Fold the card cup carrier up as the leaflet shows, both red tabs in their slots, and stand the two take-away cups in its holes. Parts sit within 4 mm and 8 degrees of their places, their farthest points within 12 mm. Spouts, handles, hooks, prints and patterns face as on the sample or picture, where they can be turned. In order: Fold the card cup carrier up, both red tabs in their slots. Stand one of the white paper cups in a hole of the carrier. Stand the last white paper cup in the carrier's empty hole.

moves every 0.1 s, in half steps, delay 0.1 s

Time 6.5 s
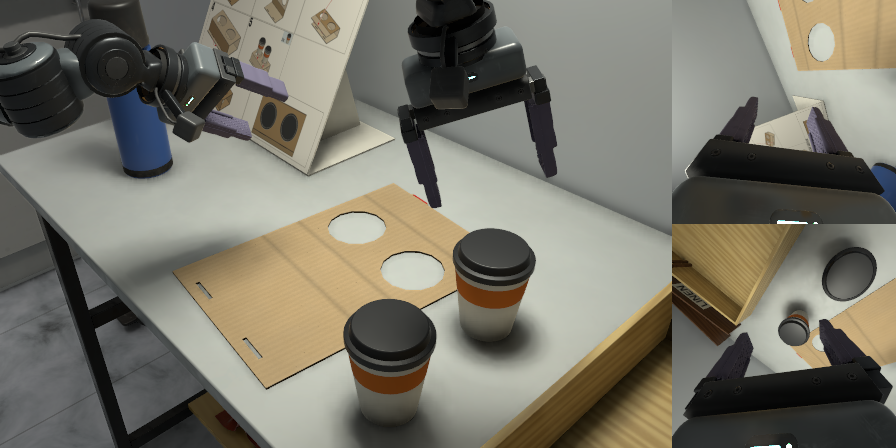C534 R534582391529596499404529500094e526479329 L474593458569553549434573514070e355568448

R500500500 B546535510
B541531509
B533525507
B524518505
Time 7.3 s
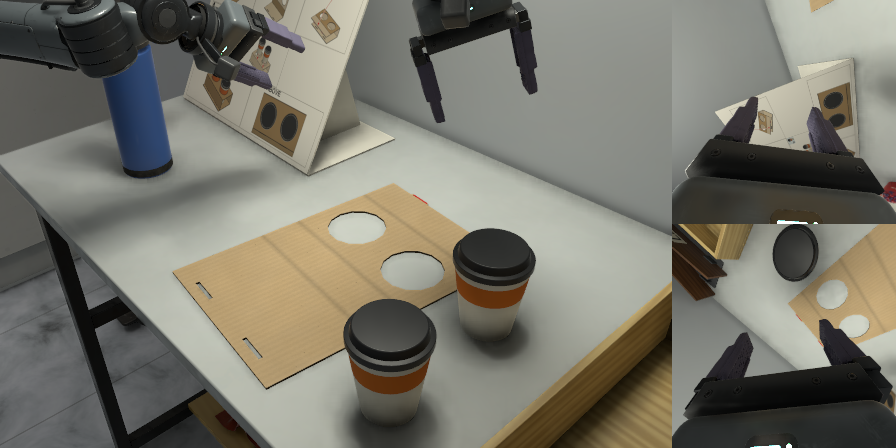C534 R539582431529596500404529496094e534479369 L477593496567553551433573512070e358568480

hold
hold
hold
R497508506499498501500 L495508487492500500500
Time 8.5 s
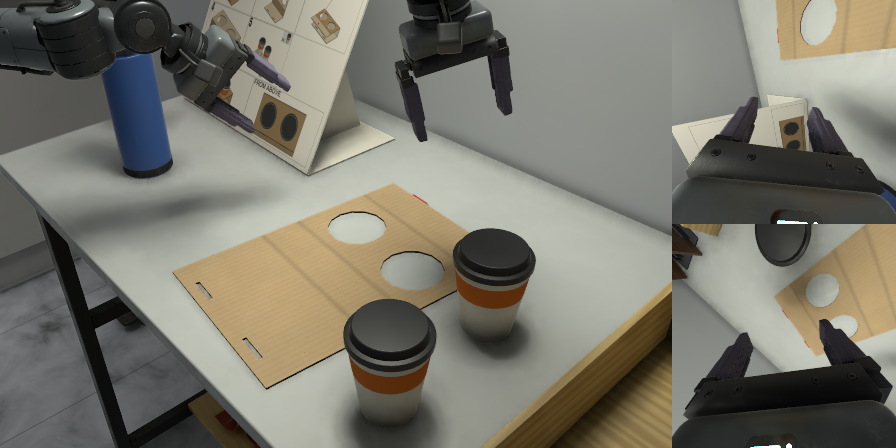C534 R534593440523597502404523483094e534484379 L471604479565570528432571482070e348568473

R483540533499488507500 L484528453463498502500e467498453
R483540533497488506500 L484528453463498502500e475498447
R485538535497486506500 L485526454465500500500
R483538533499486507500 L484528453465500500500
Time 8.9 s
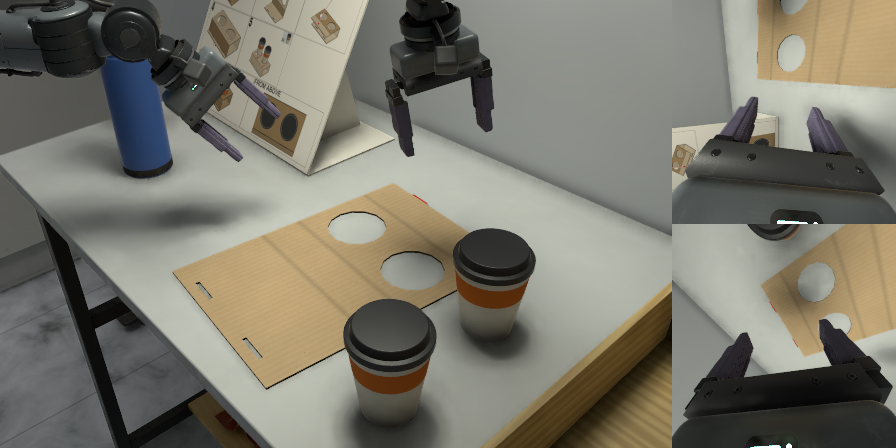C534 R531602448517598502405517474094e533489388 L468610468564576508431562462070e342568463

R483538533499486507500 L483528450463500502500
R483538533499488507500 L485526451463500502500
R485538535499488507500e486520542 L485524454465500500500
R486538533497486506500 L484526453466500502500
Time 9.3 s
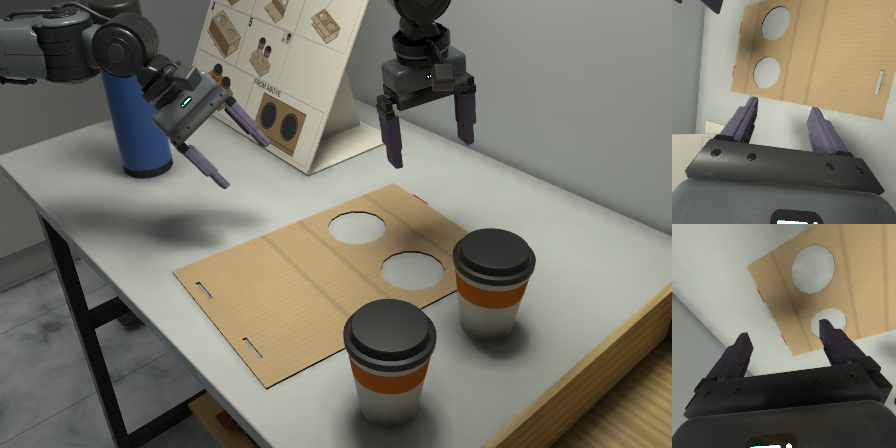C534 R527610455512599502408512464094e531495397 L464616458563576488431549446070e341566450

R485538535497486506500 L485524451465500503500
R483538533499488507500 L485524451463498502500
R483538533499488507500 L483524450463498502500e512500489
R483538533497486506500 L482526448463500502500
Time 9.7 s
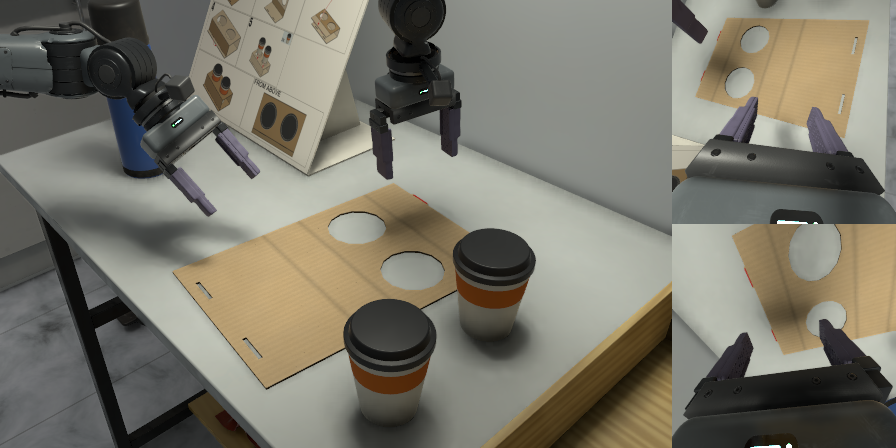C534 R524619463506600501411506454094e527500406 L461622448563571469431532434070e344566443

R485536532499488504500e477540525 L484524453466500502500
R489532527500490506500 L484524453466500502500
R490528520499492504500 L485524451466500502500
R492520520500492503500 L487518464472498501500
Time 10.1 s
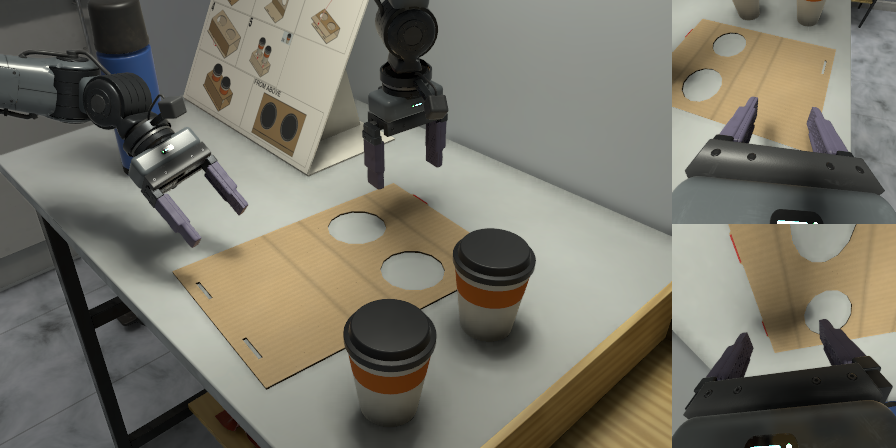C534 R520627469502600500416502446094e522508413 L457627436562561451431512428070e346566442

R492514515500494503500 L490512472480500501500
R496508507 L495508485
L500502497497500500500
hold
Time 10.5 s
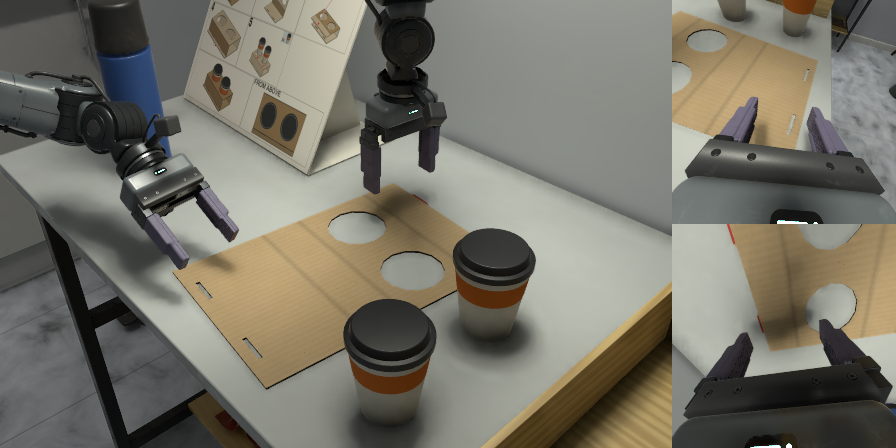C534 R519631473500600500418500443094e518511417 L454631430562553442432500427070e348566442

hold
R501522499 L501506499
R504542498 L503510497
R500548497 L504514496
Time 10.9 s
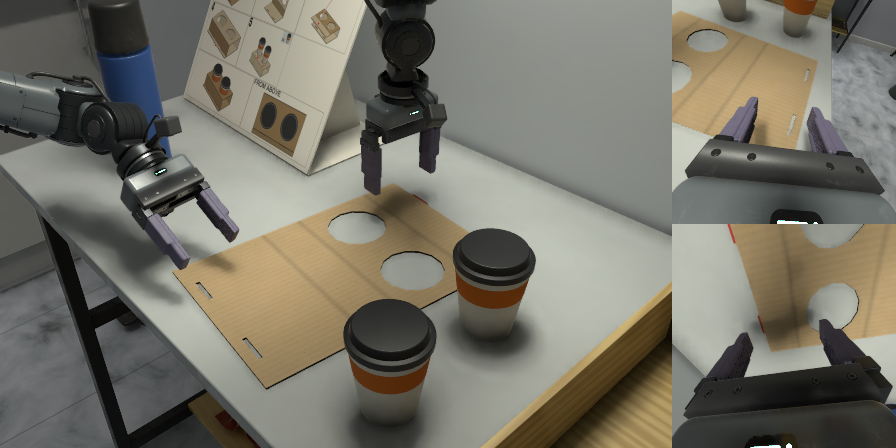C534 R519632473500600500418500443094e518512417 L455631430562553442432500427070e348566442

R501542499499500499500 L504516496
R503532500 L505516494
R501524499 L504516496
R501520499 L506512497501500499500
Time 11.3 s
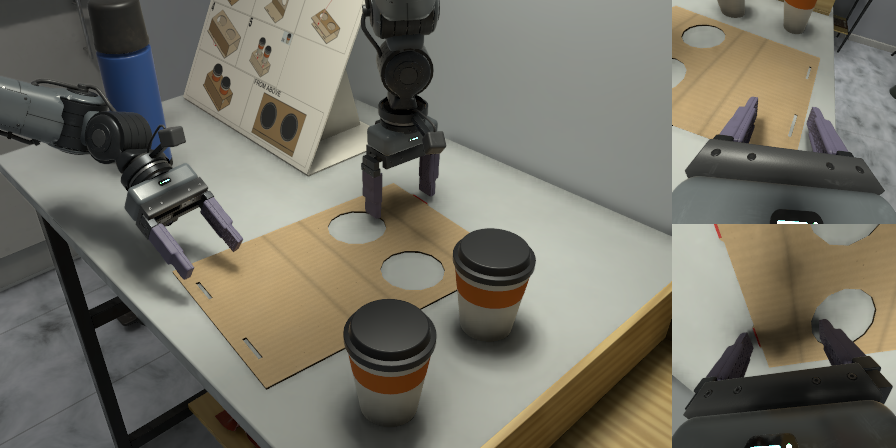C534 R519642472500600500418500443094e513519420 L455634429562553442432500427070e350567442

R500518500 L503508497
R499510501
L500502500
hold
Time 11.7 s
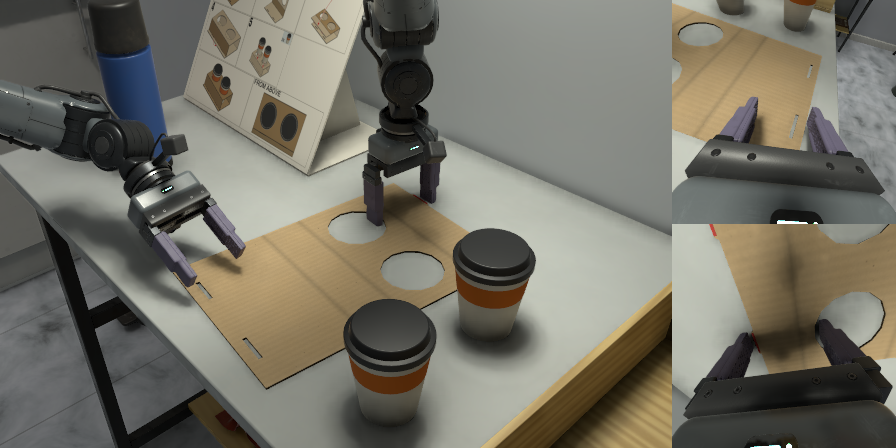C534 R520644472500600500418500443094e511521421 L456636428562553442432501427070e351567443

R497508500500498500485
hold
hold
hold
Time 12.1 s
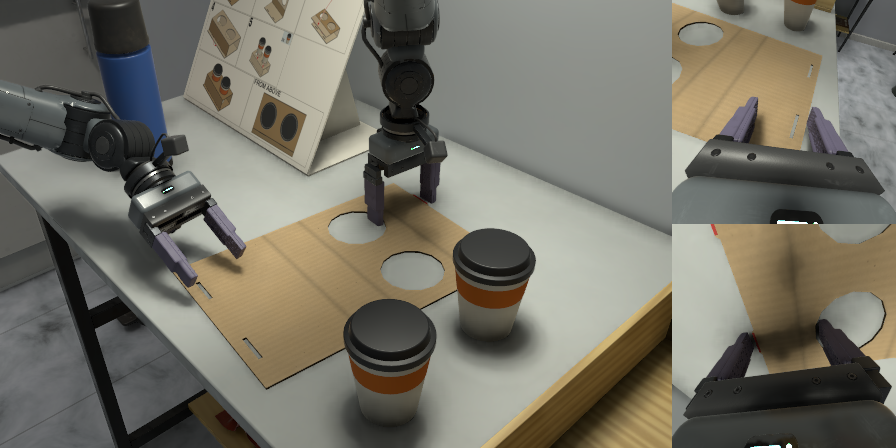C534 R520644473500600500418500442086e511522421 L456636428562553442432501427070e351567443

R499508499500500500500
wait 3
R493502499500498500500 L500502500
R486500498500494500500 L500504500
R474498498500490500500 L500506500
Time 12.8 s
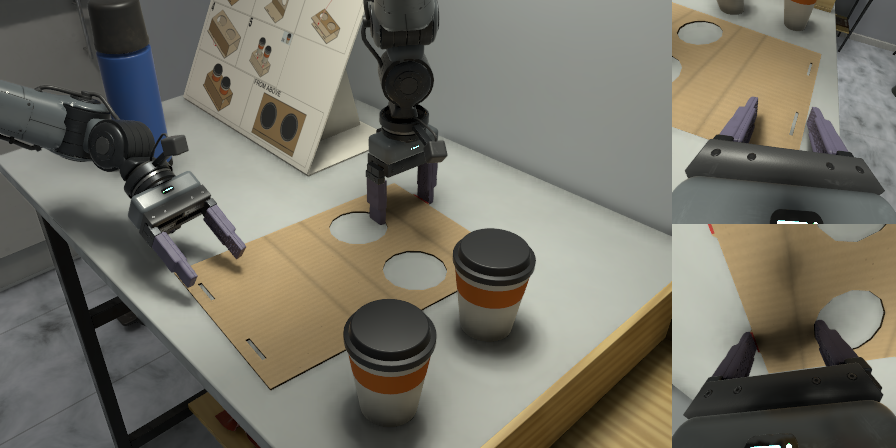C534 R519644472500600500419500441084e511521421 L456637428562553442432500427070e351567443

R469498499499486501500 L501506499
R467498500499482501500 L501506499
R466498502500482500500 L501506499
R469500502500484500500 L501508499
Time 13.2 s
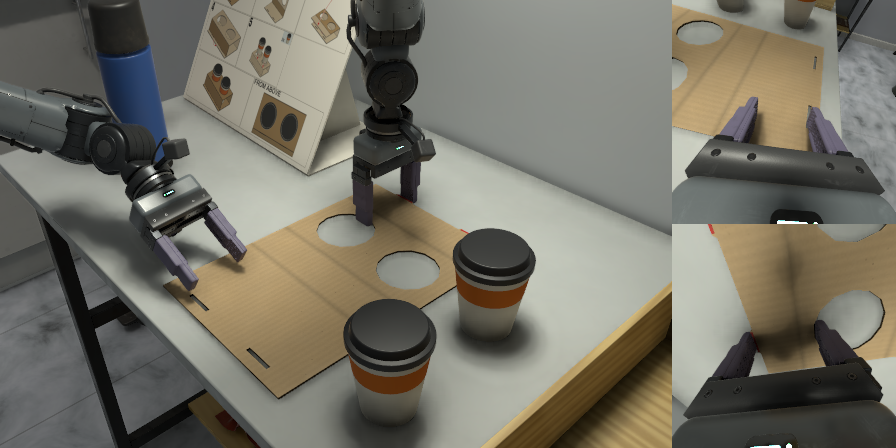C534 R513644472500600500425500434084e512521421 L457638428562553442432501427070e352567443

R473500500500488500500e499504499 L501506499
R484500499500492500500e500506497
hold
L500500500
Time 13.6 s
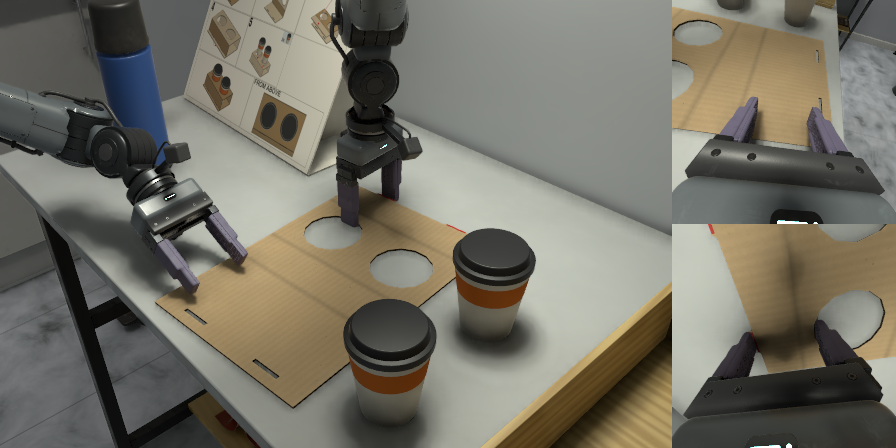C534 R508644472500600500432500427084e512521421 L457639428562553442432500427070e352567443

hold
L500502500
L500506497
L501510496500498500500
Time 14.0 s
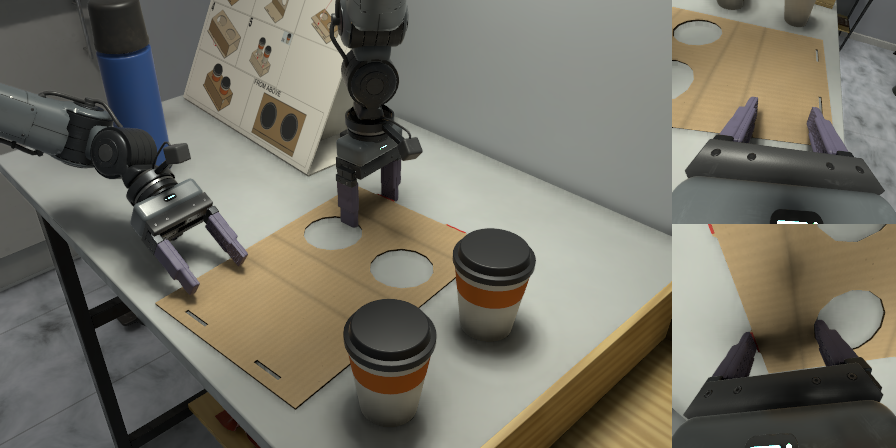C534 R508644472500600500432500427084e512521421 L457639428562553442432500427070e352567443

L501514496
L500514497
hold
hold
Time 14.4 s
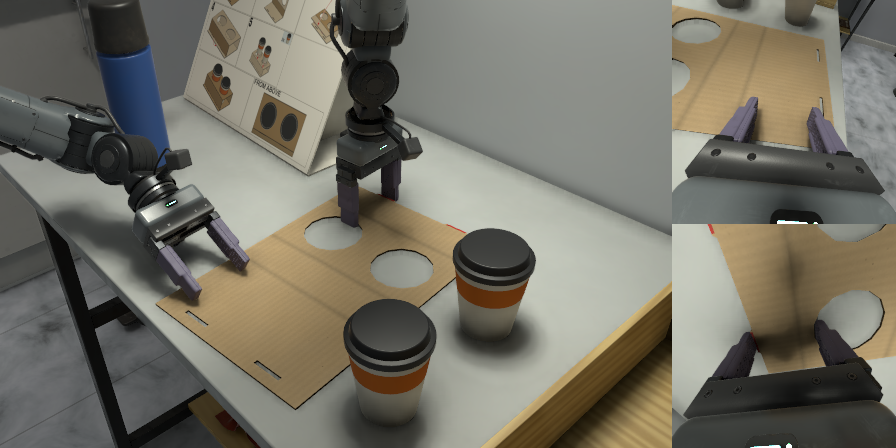C534 R508644472500600500432500427084e512521421 L457641427563552442432500426070e353567443

hold
R500490500504500496500 L497514503
R500480497508500491500 L496518502
R498474496512500489500
R498472496512500489500
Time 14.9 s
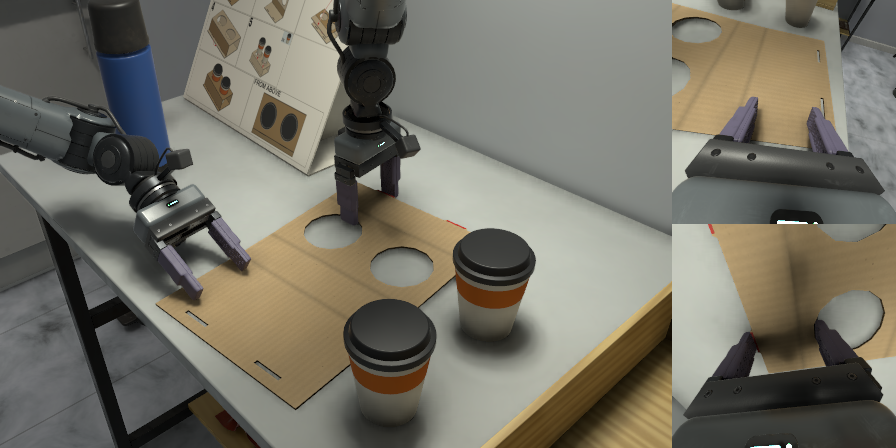C534 R508642472503600503432505427084e514519419 L458641427563551442432500426070e354567444

R495464493515498487500 L494518500
R494454492520498481500
R489448488524498479500
R487446485524498479500
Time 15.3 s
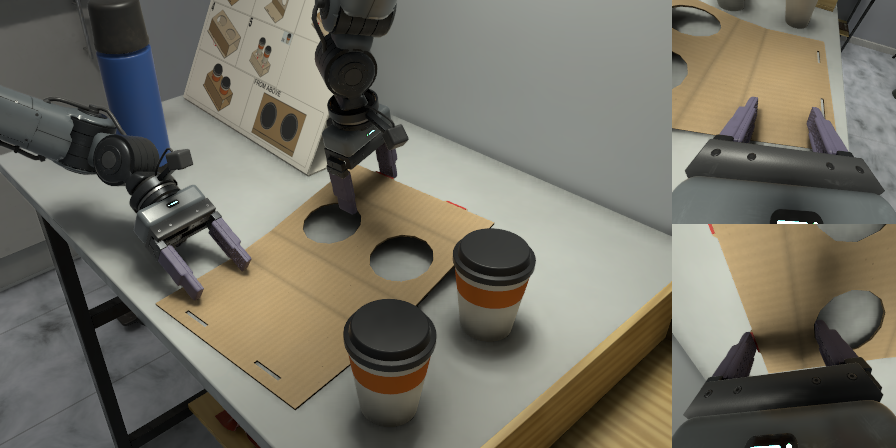C534 R507634471516597517434523429084e521514411 L458641427563551442432500426070e354567444

R484444482524498479500e523486454
R482444481526498477500e520494451
R479444478526498477500
R478448477524498479500e514488470
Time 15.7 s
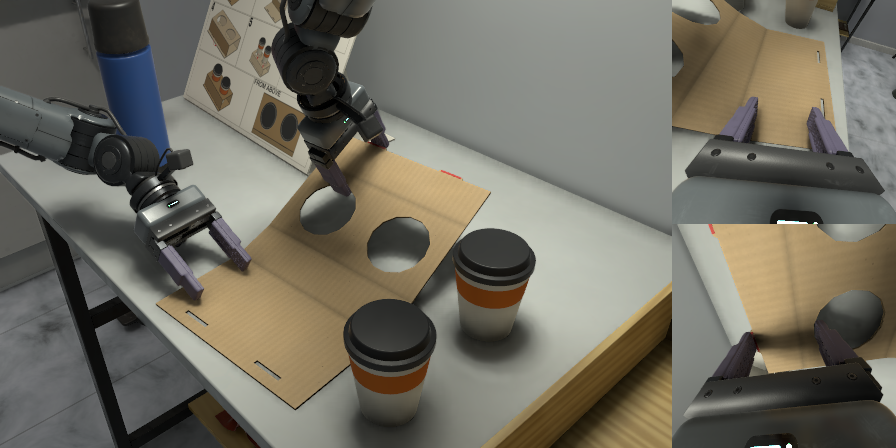C534 R504622468534587536441549436084e526511401 L458641427563551442432500426070e354568444

R479458478518498484500e508490480
R484470482512498489510e504484498
R491484489505498494509
hold
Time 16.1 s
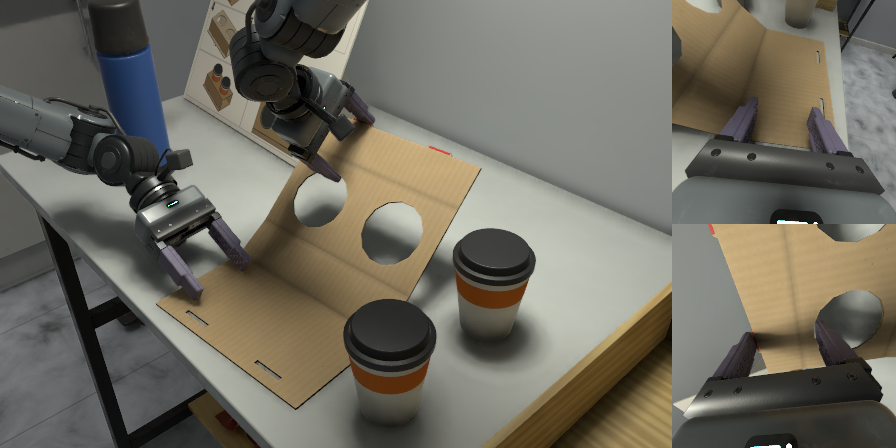C534 R500612464545575549449566445084e528508398 L458641427563551442432500426070e354567444

hold
hold
hold
R497502500500500500500
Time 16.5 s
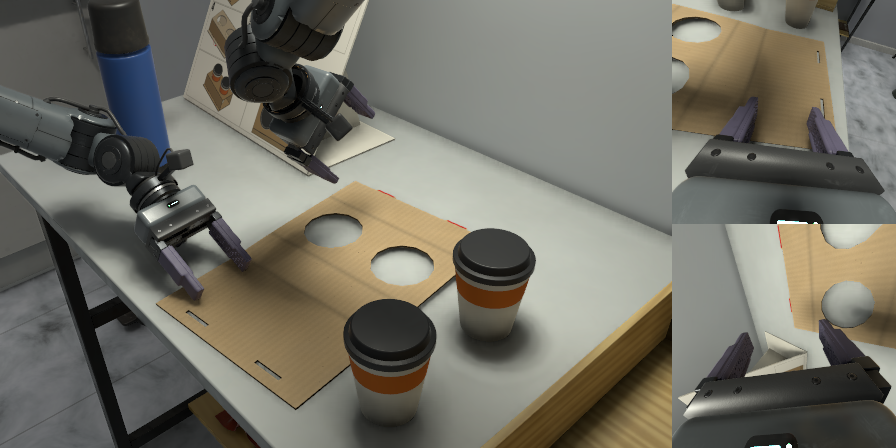C534 R500611464545574549450567445093e528508398 L458641427563551442432500426070e354567444

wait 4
R499500499
hold
R499500499
hold
hold
R508510512493500507479
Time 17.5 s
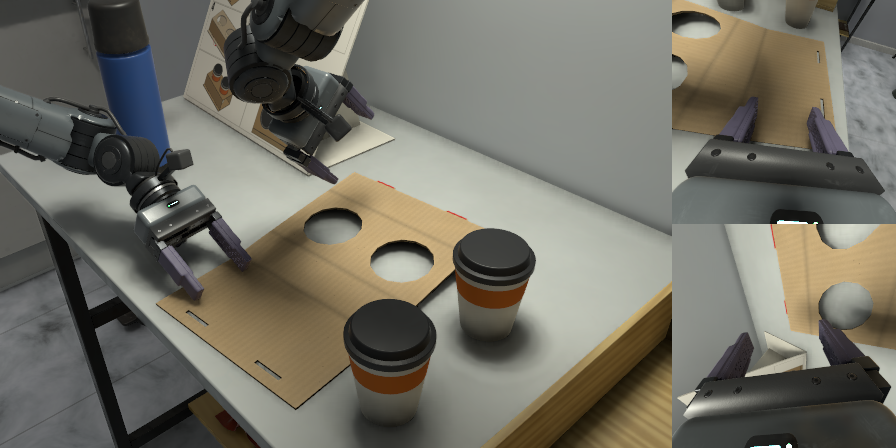C534 R500611463545574549450567445093e528508398 L458641427563551442432500426070e354567444

R521522527485500513500
R533532535480500519500
R539536541476500524500e491514516
R542536543472500525500
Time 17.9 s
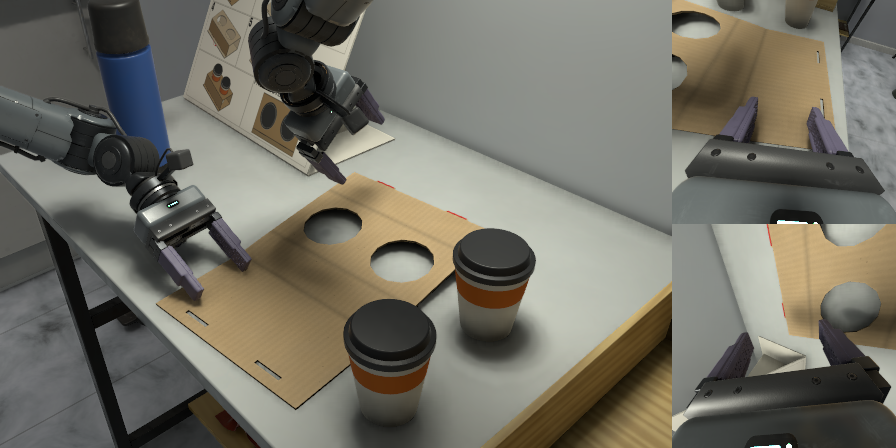C534 R504616469538583542444556439093e527513394 L458641427563551442432500426070e354567444

R540534545472500525500
R539536543472500525500
R537536542472500525500
R535532542476500524500
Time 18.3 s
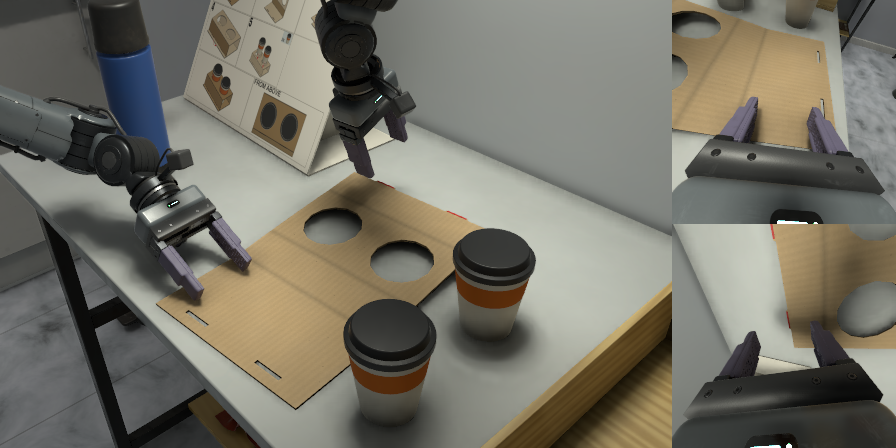C534 R514624478521595522436531430072e523515405 L458641427563551442432500426070e354567444

R533532538477500522500e445510590
R527532530481500518500e438512587
R521530524486500512500e431520576
R518536513489502509500e420530570
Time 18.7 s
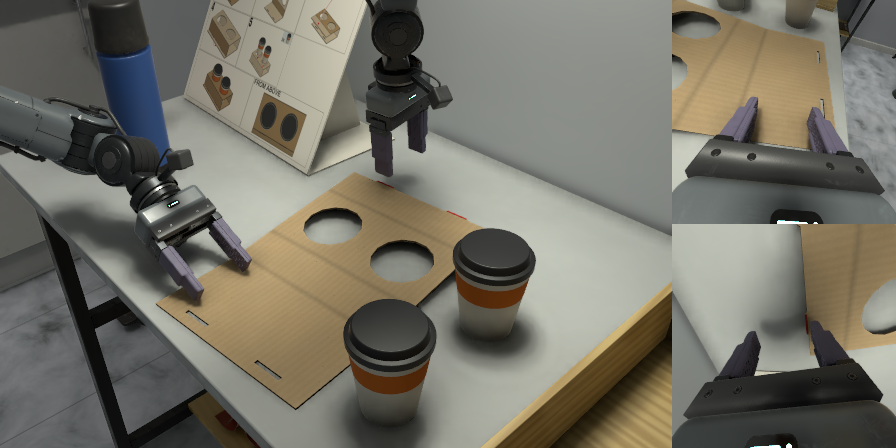C534 R521631487504600505433507426072e511518423 L458641427563551442432500426070e354567444

R512540511493502505500e408542560
R507546504e402554543
R501534501500500500500e428542523
Re471518509 L492518500
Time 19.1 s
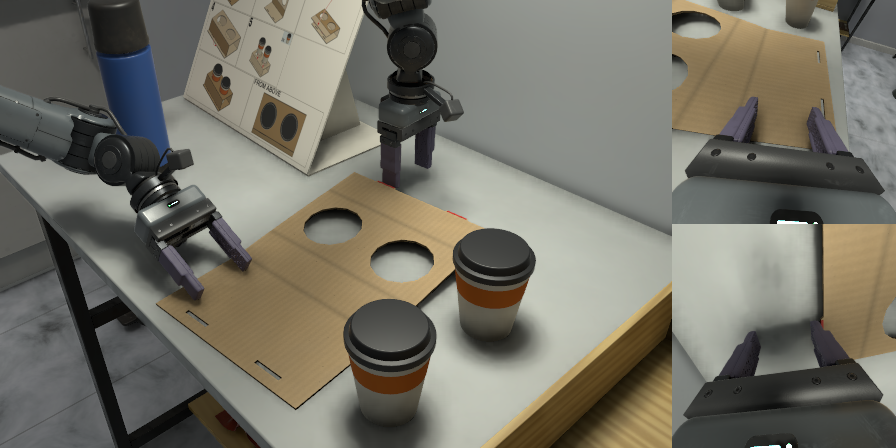C534 R523640489499600499432499427072e491527436 L458641427563551442432500426070e354567444

hold
hold
hold
hold
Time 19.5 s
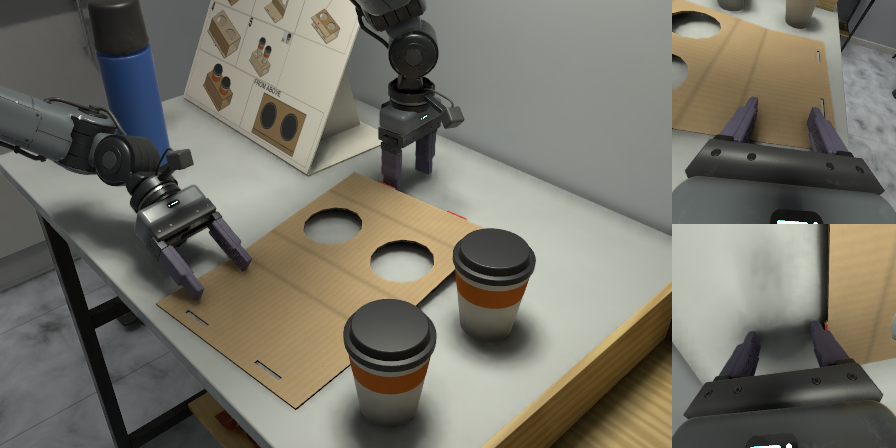C534 R523641489499600500432499426072e488529437 L458641427563551442432500426070e354568444

R494504486
R488494484
R492468490
R488454492
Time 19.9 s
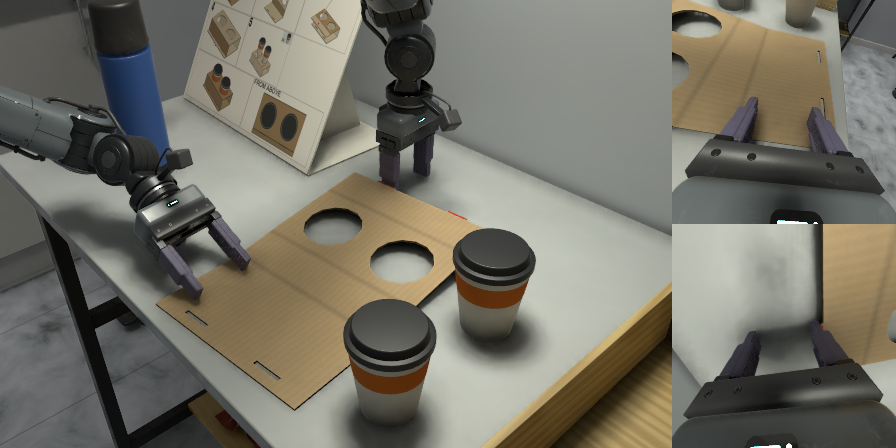C534 R523641488500600500432500427071e495527434 L458641427563551442432500426070e354568444

R487448491
R485446489
R481442485
R479436481
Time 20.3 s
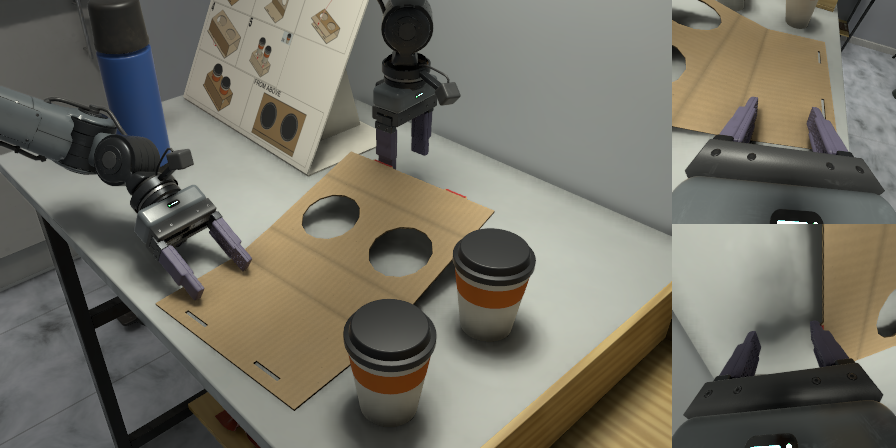C534 R521629486500600500432500427071e509518426 L458641427563551442432500426070e354568444

R472426472e550450456
R463414464
R457412455e546446450
R452418451e537452453
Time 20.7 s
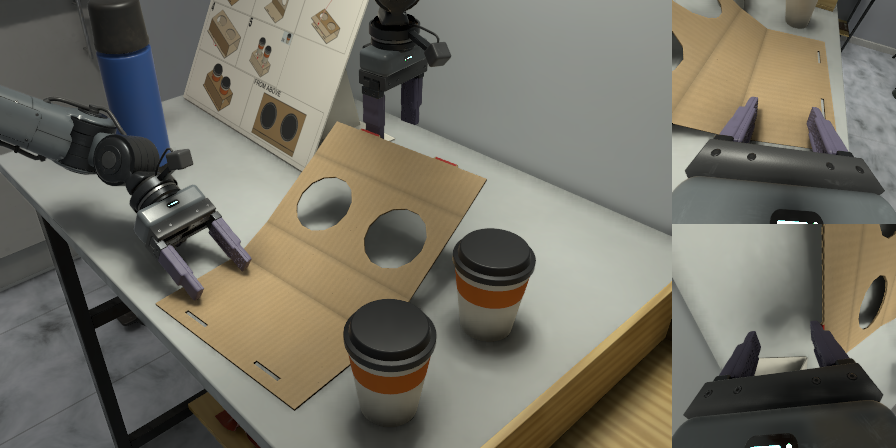C534 R515612480500600500432500427072e520508416 L458641427563551442432500426070e354567444

R446426443e532458450
R440434438e525468455
R436444434e522460458
R431452430e517452469
